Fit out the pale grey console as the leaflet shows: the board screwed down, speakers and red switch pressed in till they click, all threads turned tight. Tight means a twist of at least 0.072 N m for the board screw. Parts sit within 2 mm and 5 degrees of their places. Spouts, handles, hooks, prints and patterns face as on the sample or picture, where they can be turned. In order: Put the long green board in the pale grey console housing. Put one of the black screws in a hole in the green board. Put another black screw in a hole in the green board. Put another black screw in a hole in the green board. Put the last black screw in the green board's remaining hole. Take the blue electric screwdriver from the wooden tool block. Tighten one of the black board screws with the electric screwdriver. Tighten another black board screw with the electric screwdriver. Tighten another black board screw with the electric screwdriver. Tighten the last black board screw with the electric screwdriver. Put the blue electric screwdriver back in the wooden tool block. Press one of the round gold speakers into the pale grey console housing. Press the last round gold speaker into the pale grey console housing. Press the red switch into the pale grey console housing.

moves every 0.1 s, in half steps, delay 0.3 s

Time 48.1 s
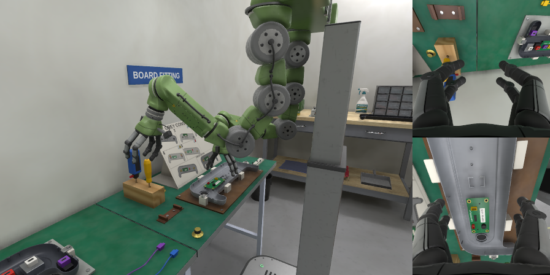C514 R518608517499600499584501445126t518426646i518574647m482574647r482426647e595557521 L442562438462593501451481415062t518539647i518461647m482461647r482539647e529549437

R523496526500504500500t500506500i500489500m500490500r500511500
R529496533499504502500t500504500i500489500m500490500r500511500
R533498535499504502500t500505500i500489500m500490500r500511500
R534498537500504500500t500506500i500489498m500490500r500511497
R535496538500504500500t500508500i500489494m500489496r500511493
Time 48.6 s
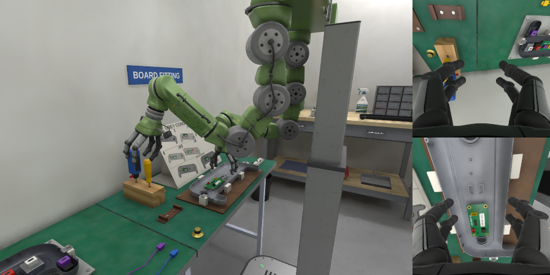C514 R522608521499600499583501444097t518443647i518555647m482556647r482445647e598557521 L442562438462593501451481415062t518539647i518461647m482461647r482539647e529549437

R535496538500504500500t500508500i500488488m500489492r500512487
R535496538500504500500t500509497i500488486m500488486r500512487
R535496538500504500500t500509493i500489490m500489487r500511491
R535498538500504500500t500509491i500490495m500490492r500510496
R534498537t500510488i500491499m500490497r500509499
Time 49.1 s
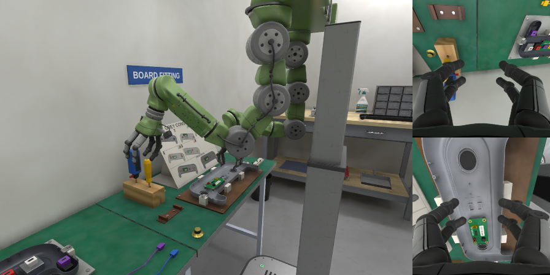C514 R531607531498600498581501441067t518453647i518536638m482538641r482465637e607556520 L442562438462593501451481415062t518539647i518461647m482461647r482539647e529549437

R536498536500504500500t500510490i500488499m500490499r500512499
R535498538t500508494i500489500m500487500r500510500
R535498538502504501500t500507498i500495500m500495500r500505500
R535498538502504501500t500507500i500496500m500495500r500503500
R536498536500504500500t500510500m500497500r500502500
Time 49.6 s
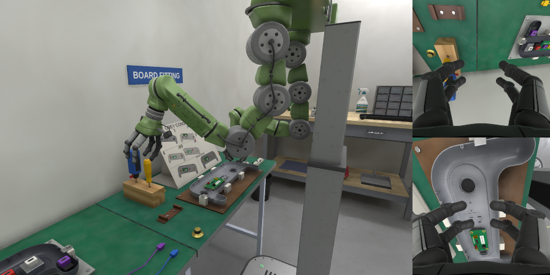C514 R539606541497600497579500438034t518470632i518520631m482522631r482481631e612556517 L442562438462593501451481415062t518539647i518461647m482461647r482539647e529549437

R536498536500504500500t500502499i500497499m500496499r500503499
R535500538500504500500t500507496i500487493m500486493r500513493
R535500538500504500500t500504500i500499500m500499500r500501500
R536502536500504500500t500505501i500503502r500497502
R536502536500504500500
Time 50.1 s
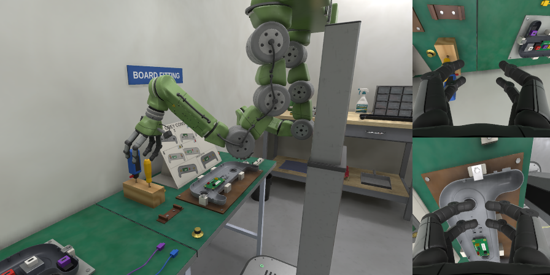C514 R548606551496600497577501436018t518480630i518513630m482514630r482487630e614555512 L442562438462593501451481415062t518539647i518461647m482461647r482539647e529549437

R535502538500504500500
R535502538499504502500t500501500
R535502538499504502500
R536504536500504500500
R536506536500504500500
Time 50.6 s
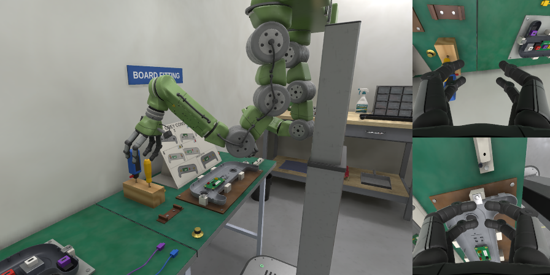C514 R557607561496600496574501433012t518485631i518513631m482513631r482487631e612554508 L442562438462593501451481415062t518539647i518461647m482461647r482539647e529549437

R534508535500504500500
R534508537500504500500
R534512535
R535516534500504500500
R532520530
